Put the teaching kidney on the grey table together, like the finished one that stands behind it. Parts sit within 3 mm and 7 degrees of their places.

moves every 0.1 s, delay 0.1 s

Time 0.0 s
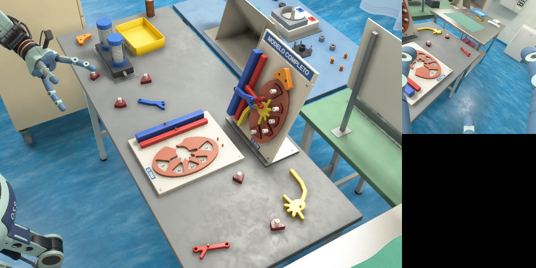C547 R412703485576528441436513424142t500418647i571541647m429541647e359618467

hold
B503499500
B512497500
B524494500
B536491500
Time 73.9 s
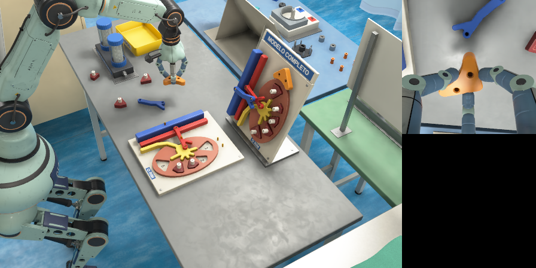C547 R479752552500600499490501599031t500476646i521511646m479511646e405660518

hold
R500500499
R503500495500501500500
R508500490500503500500
R515500481500507500500
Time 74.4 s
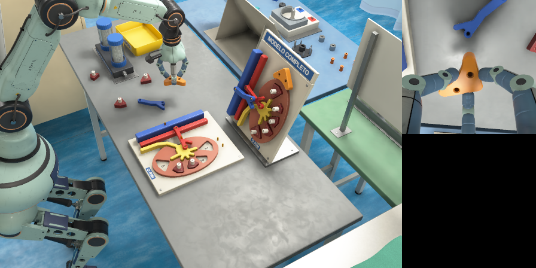C547 R480752552500600499490501600031t500476646i521511646m479511646e405660518

R521500472500511500500
R528501462500519500500
R532501457500526500500
R534502455499531500500
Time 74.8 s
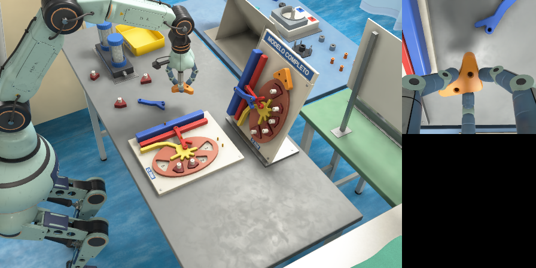C547 R491752537499600500514500599031t500476646i521511646m479511646e412664514

R534504455499533500500
R533505455499533499500
R534506454499532499500
R534509455500528499500
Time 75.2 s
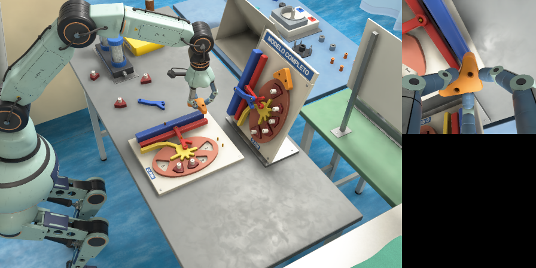C547 R505754517499600499560501580031t500476646i521511646m479511646e423673508

R533512455500524500500
R528515462499515500500
R522518471499507499500
R512517484
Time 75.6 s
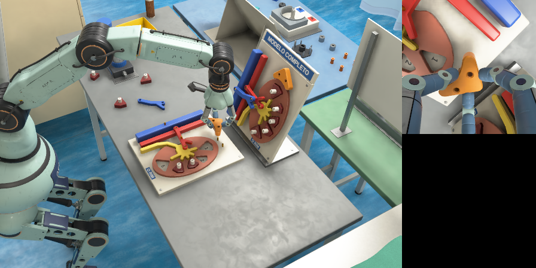C547 R519760498499600499581501558031t500476646i521511646m479510646e434687501

R504513494m514487492
R501507499
hold
hold
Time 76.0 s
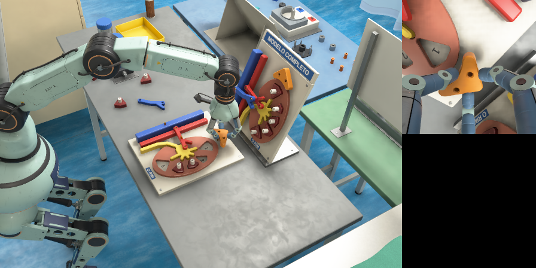C547 R521765496499600499582501558031t500476646i521511646m479510646e435689500

hold
R500500500500501500500
hold
R499500499
R498501499499499501500
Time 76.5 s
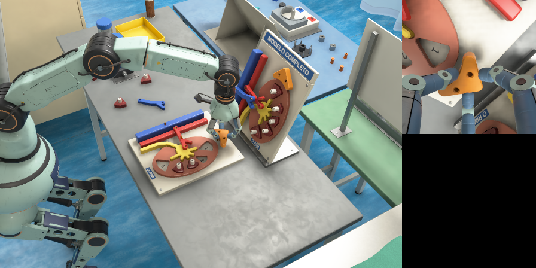C547 R521765495500600499582501557031t500475646i521511646m479510646e435689500

R498503498
R498505499499500501500
R499505499499500501500
R500506500
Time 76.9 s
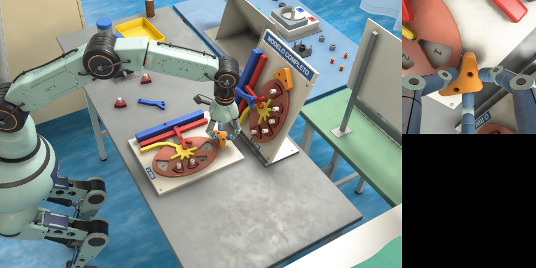C547 R520766495498600498582503558031t500475646i521511646m479510646e435689500

R500505500
R500503500
hold
hold
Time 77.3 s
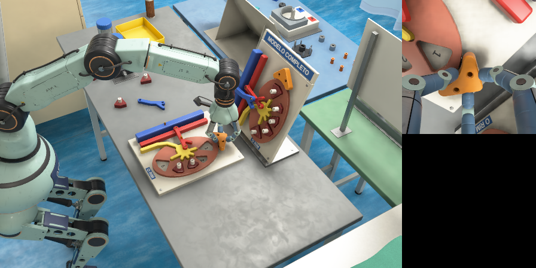C547 R520768495498600497582503558031t500475646i521511646m479510646e435690500

Rt500517493i487489493m514488493
hold
hold
R499502500
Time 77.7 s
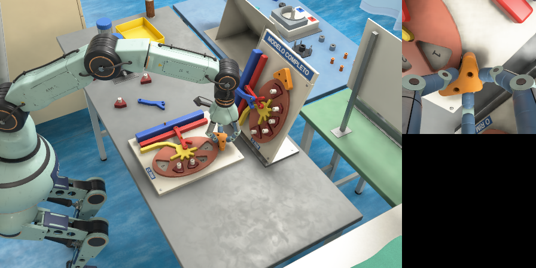C547 R520768495498600497582503558031t500476646i521511646m479510646e435690500

R499504500t500513494i490491495m511491494
Rt500505498i497497498m504497498
Rt500499500i501500500m499500500
Rt500497500i503502500m497501500
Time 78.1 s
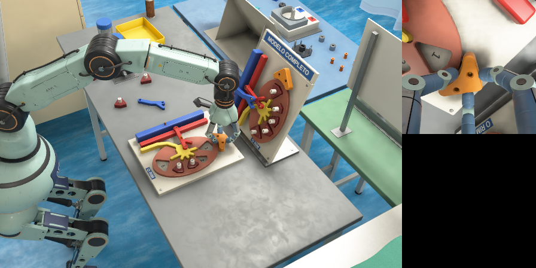C547 R520769495498600497582503558033t500474647i521511646m478511646e435690500

Rt500495500i504502500m496502500
Rt500495500i505503500m495504500
hold
Rt500499500i502502501
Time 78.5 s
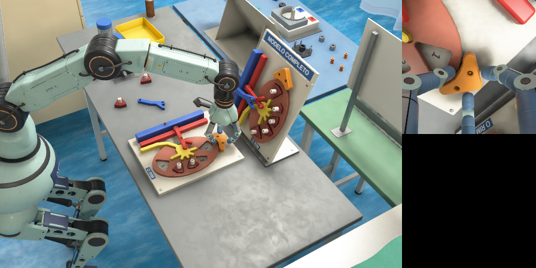C547 R520769495498600497582503558044t500469647i526514646m474514646e435690500

R501499500
R500495500m500501500
R499488500500501500500
R495478503500506498500
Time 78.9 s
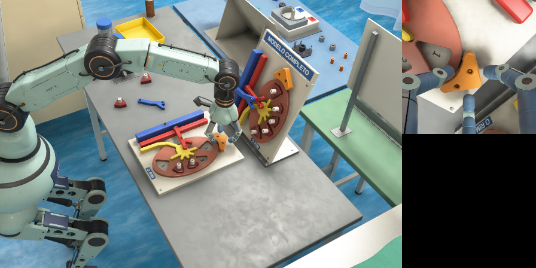C547 R520766495498600497582503557046t500469647i527515647m473516646e435689500

R490471507501511494500
R481470513502518488500
R474473518504524483500
R470479520507528480500
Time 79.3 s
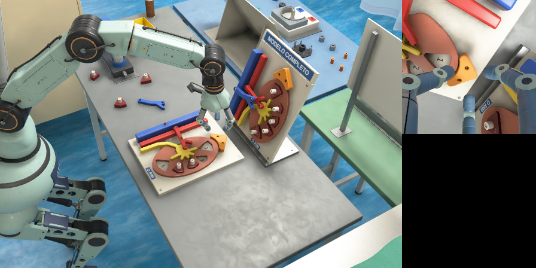C547 R513754500515599499593486533046t500469647i527515647m473516646e419669503

R469485520510529479500
R469490520513530481500
R470492521517531484500
R470494521520532487500
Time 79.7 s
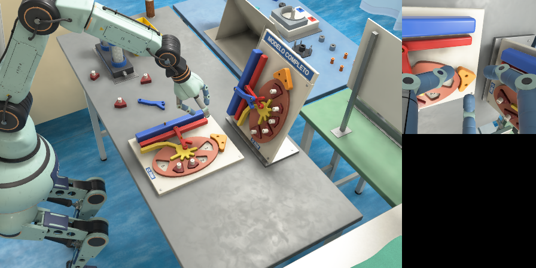C547 R502749509542591502591459491046t500469647i527515647m473516646e400655504

R470496521522533491500
R470498521524533496500
R470500522525532501500
R470502523524532506500
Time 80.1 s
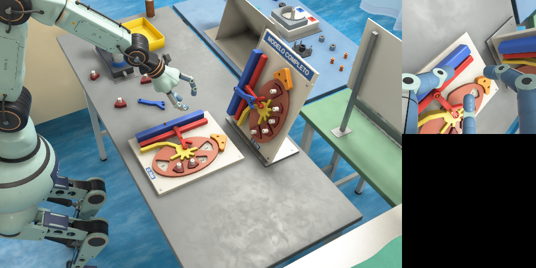C547 R487747520555583508563465430046t500469647i527515647m473516646e380647504

R470503523523533510500
R470504524521533514500
R471506524517532518500
R471510524512531523500
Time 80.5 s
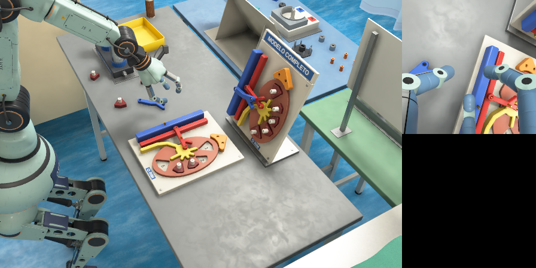C547 R475748529546588510528496404046t500469647i527515647m473516646e375646504

R471514524508531526500
R471519525503529526500
R471524525499525525500
R476528520497516519500
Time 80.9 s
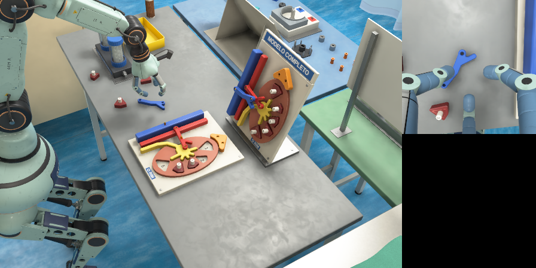C547 R459757541511599503477506403046t500469647i527515647m473516646e385649508

R483530515497509512500
R491524508
R496515503500501502500
R498507500
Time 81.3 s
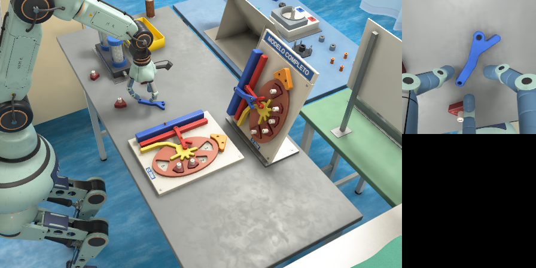C547 R454768545500600500469500405046t500469647i527515647m473516646e392652513

R500502500
hold
hold
R500504499500499500500
R500508499
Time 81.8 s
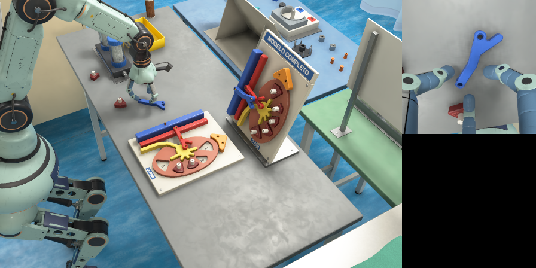C547 R454769545500600500469500405046t500469647i527515647m473516646e393653513

R500511499500499500500
R500512500
R500510500
R500507500t500506500i495497500m505497500
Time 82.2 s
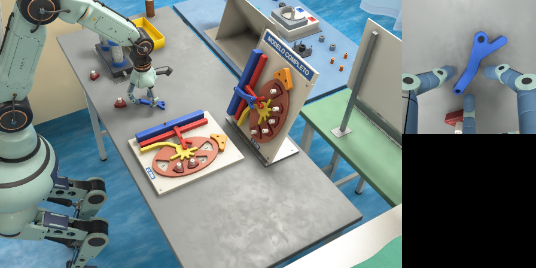C547 R454774545500600500470500405046t500469647i527515647m473516646e395654514

Rt500512500i489494500m510494500
Rt500512500i489494500m510494500
Rt500512500i489494500m510494500
Rt500504499i495497498m504497498
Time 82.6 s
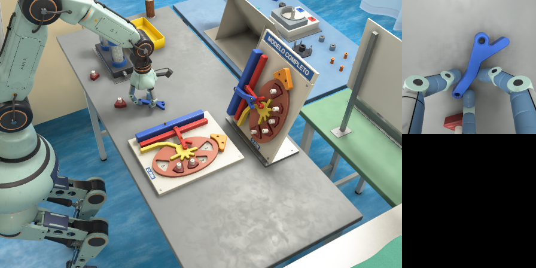C547 R454774545500600500470500405023t500481647i517510647m483510647e396654514

Rt500513493i483490489m517490490
Rt500525484i470482476m529483478
Rt500532478i466478468m532480472
Ri477479478m522480479
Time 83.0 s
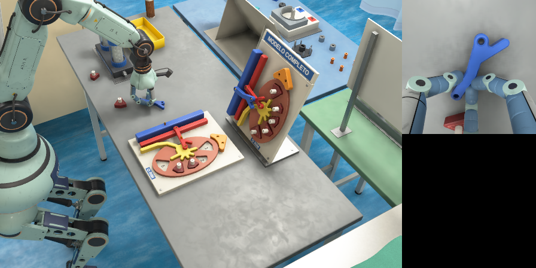C547 R454774545500600500470500405009t500483646i505509641m494508641e395654514

R500497500t500531480i475479475m525480476
R500494500t500530480
R500491500
R500489500
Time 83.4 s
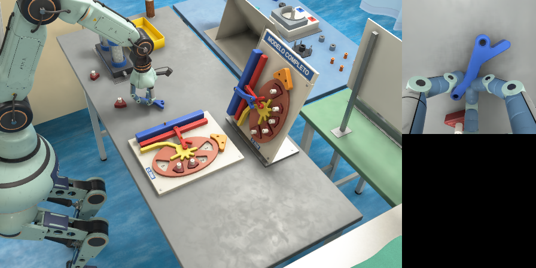C547 R454773545500600500470500405008t500484645i505509642m494509642e395654514

R500490500
R500492500
R500495500
hold
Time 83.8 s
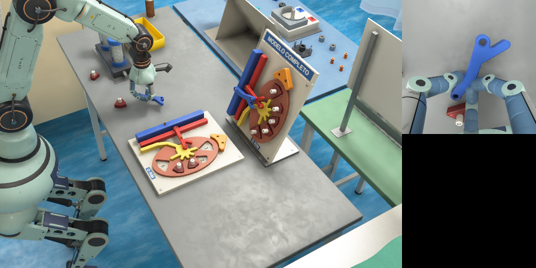C547 R454768545500600500470500405008t500484645i505509642m494508642e393653513

hold
hold
R500495499
R501488497500501500500
R505480490500505500500
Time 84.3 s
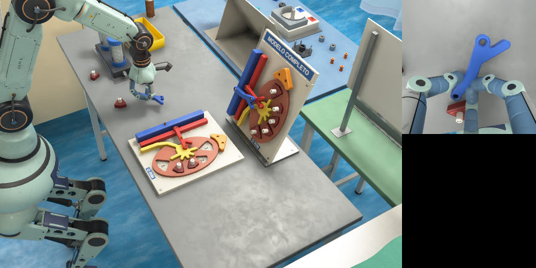C547 R454767544500600500470500405008t500484645i505509642m494508642e392652513

R509475482500510499500
R515475470501515499500
R521478460501520499500
R524484453501524499500
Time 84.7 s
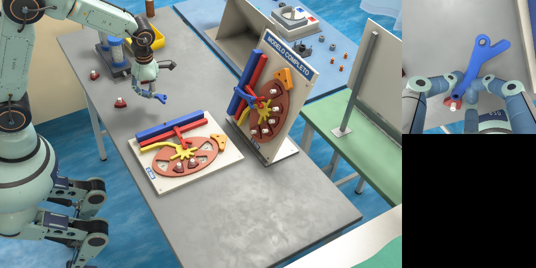C547 R460755531501600501449502414008t500484645i505509642m494508642e387650508

R525491451501525499500
R526497450501523499500
R525503452500520499500
R521509459500513500500
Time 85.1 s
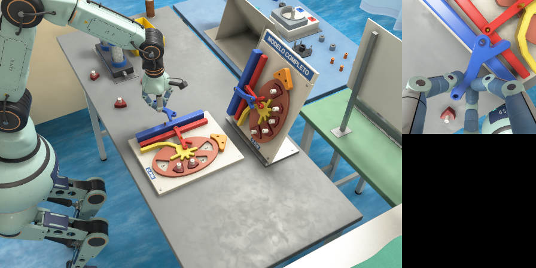C547 R471753509503600503423504437008t500484645i505509642m494508642e392651504

R516513469500506500500
R510514482499503499500
R504512493
hold
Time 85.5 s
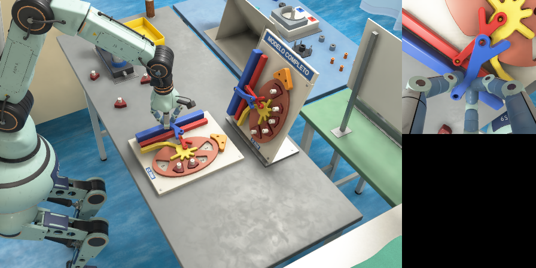C547 R476759500504600503419505442008t500484645i505509642m494508642e397654503

R500502500
hold
hold
R499501501499500500500
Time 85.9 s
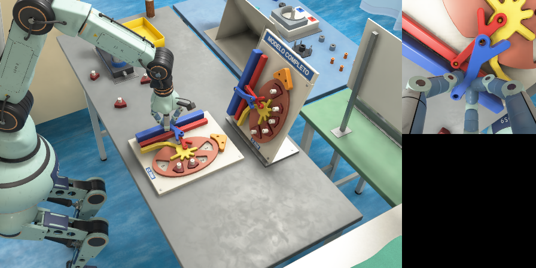C547 R476759500504600502419505442008t500484645i505509642m494508642e398654503

R499503501498500501500
R500505501
R500507500
R500505500
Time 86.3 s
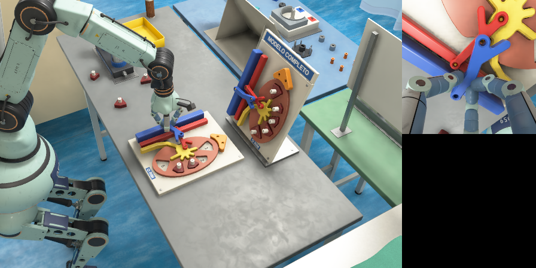C547 R476762501503600501419503442008t500484645i505509642m494508642e399655503

R500503500
hold
hold
hold
R500503500
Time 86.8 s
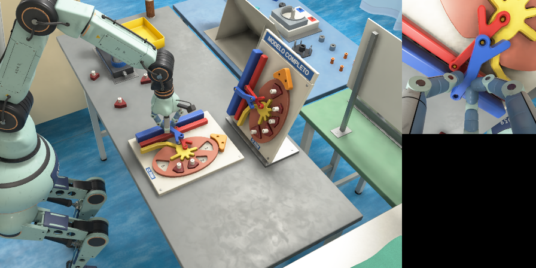C547 R476762501503600501419503442008t500484645i505509642m494508642e399655503

R500506500t500524486i480484482m520484483
Rt500508496i493494495m508494495
Rt500499500i501500500m499500500
Rt500497500i503501500m497501500
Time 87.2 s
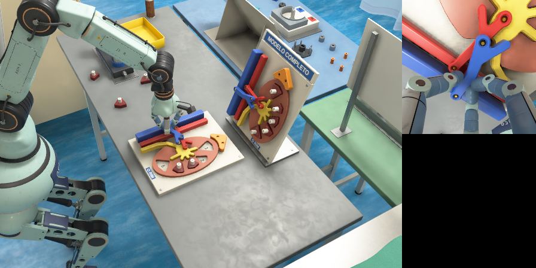C547 R476764501503600501419503442010t500482646i505509642m493509642e400655503

Rt500495500i504502500m496502500
R500501500t500490500i513504502m488504502
Rt500488501i517505504m486504504
Rt500489501i514503504m488503504
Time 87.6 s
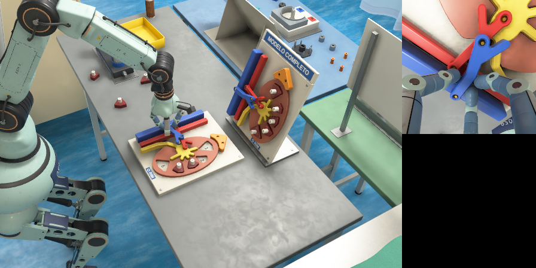C547 R476764501503600501419503442029t500473646i516513644m484512644e400655503

Rt500492501m492502503
Rt500498500m494502502
Rt500503500m493502502
R500497500500500499500t500505500i501500500m493502502
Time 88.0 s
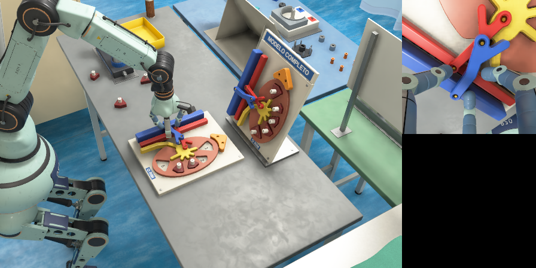C547 R476764501503600501419503442040t500467646i523514646m480513645e400655503

R500492501501501497500m492503502
R501483502503503493500m497501501
R503476504507506489500m501500500
R506474511513512485500t500505498i494496498m509496497
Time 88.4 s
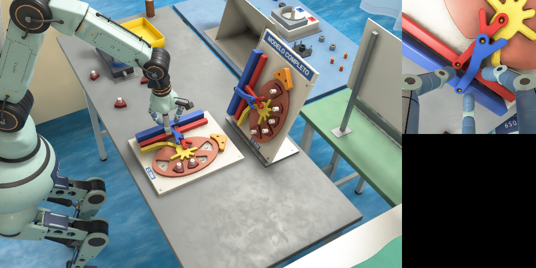C547 R477758501511599504418511445042t500471647i524514646m473515647e396653503

R507475519517516481500t500502500i499499500m504498499
R506479524519519479500t500508498i491494497m510494496
R504484527518522479500t500501501i501500501m500500501
R500489531515525481500t500506498i491495497m508495497
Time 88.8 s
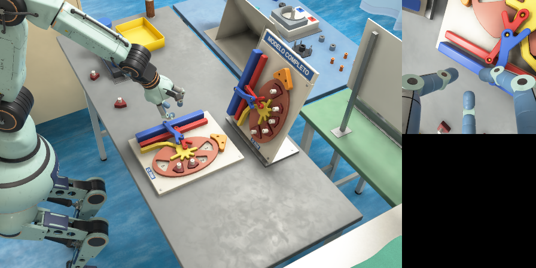C547 R480747512546586522416550479027t500477645i518510645m481511644e378647503

R495493534512526484500t500497501i503502502m497502502
R488495537513528486500t500504499i495497499m505497499
R481497538514527487500t500500501i503502502m498501502
R472500537513524489500t500506498i492496497m508496497
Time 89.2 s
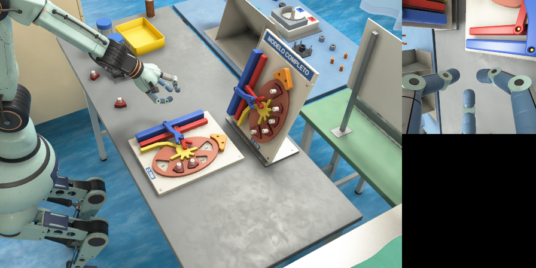C547 R476745527571569512430568523024t500479645i517509645m483510645e368645502

R464502536511522490500t500500502i502501502m499501502
R459503531506519495500t500504499i493496498m506497498
R454506527500517501500t500497502i503502502m497502502
R450510523496516507500t500498501i503502501m497502501
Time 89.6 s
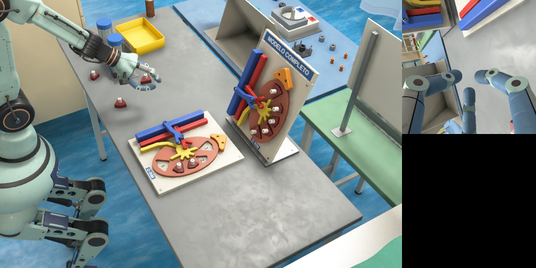C547 R458746541578562495447570548017t500481645i513508645m486508645e369645499

R448513519493515511500
R448517515491512513500
R450520512489509513500
R460522507489503511500
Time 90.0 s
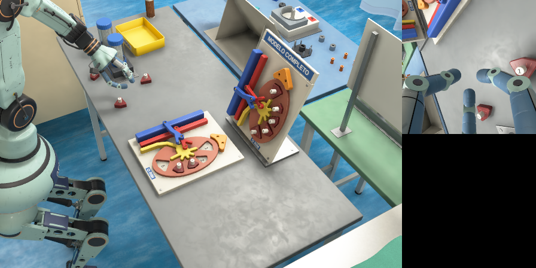C547 R437752546566571475446568550026t500479647i518510646m482511646e373646503

R470524503490498509500
R482520501492497506500
R491515500494498504500
R497508500
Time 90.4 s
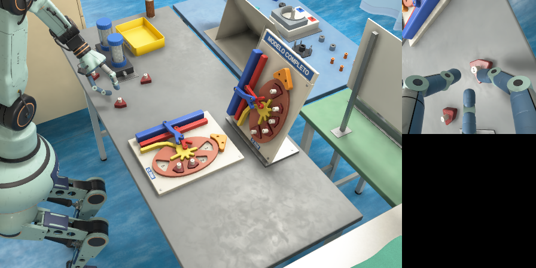C547 R425762547558573464438568539026t500479647i518510646m482511646e378648516

hold
hold
R503501498500499500500
R505504496
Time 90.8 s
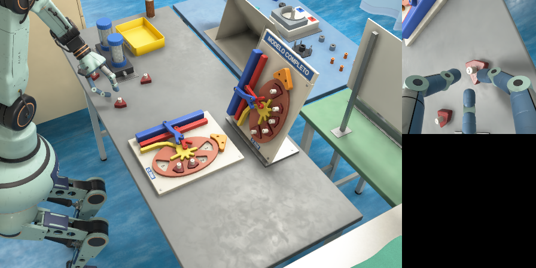C547 R425762547558573464438568538026t500479647i518510646m482511646e378648516

R507507495500499500500
R509509495
R509510495
R508510495
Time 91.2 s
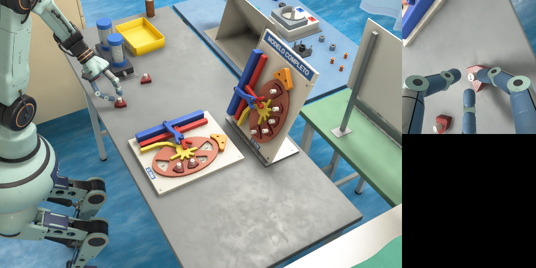C547 R429766545558573465437568538026t500479647i518510646m482511646e380649518

R506508496
R504505498t500506500i496498500m503498500
hold
Rt500506500i496498500m503498500
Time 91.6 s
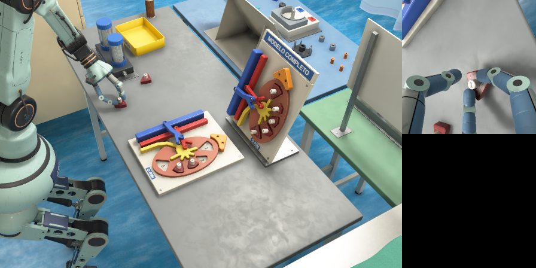C547 R431768544558573465437568538020t500483647i516509647m484510646e381650519

Ri497498500m504498500
Rt500503499i497498499m503498499
Rt500506497i493496496m507496496
Rt500500499i499499500m502499500
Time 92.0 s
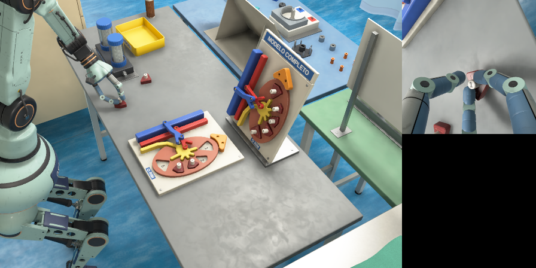C547 R431768544559573465437568538014t500486646i513508646m486508646e381650519

R500497500t500498501i499500501
R500494500m501500502
R500491500
R500489500m502499500
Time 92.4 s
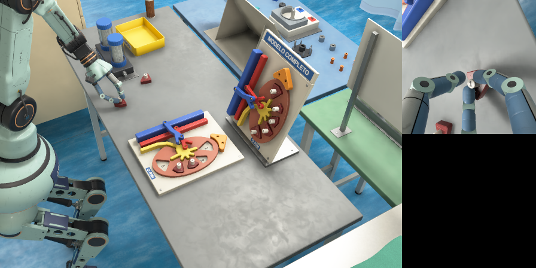C547 R431767544559573465437568538014t500486647i514507647m486507647e381649518

R500490500i498500499
R500491500
Ri497500499m503500499
hold
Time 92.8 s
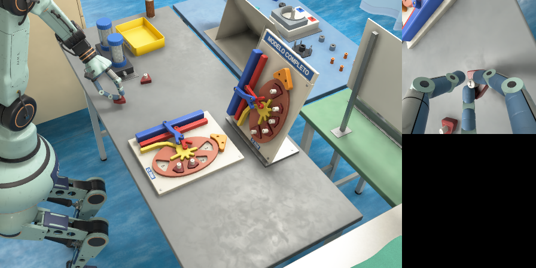C547 R431762544558573465437568538014t500485647i513508647m487507648e379648514

Ri497499499m503500498
hold
Rm503499498
hold
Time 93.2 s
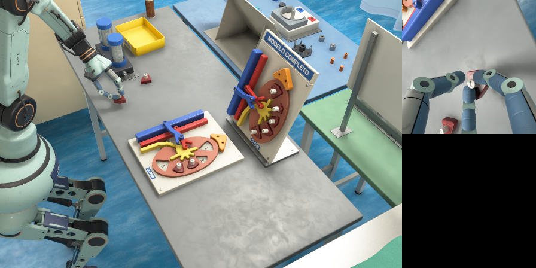C547 R431762544559573465437568538014t500485647i513508647m487507647e379648514

hold
R501499500
R502497499501499500500
R504493498503498499500i497499498
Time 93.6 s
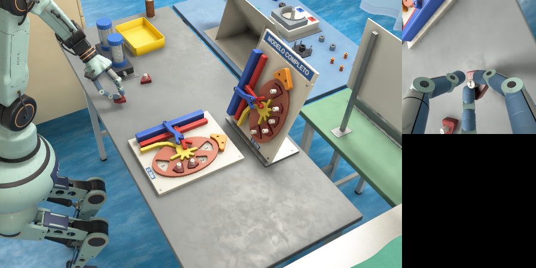C547 R431762544559573465437568538013t500485647i513507647m487507647e379648514

R512488495506498498500i496499498
R523484491509498498500
R536483486510495498500
R546485482509491497500m504500499
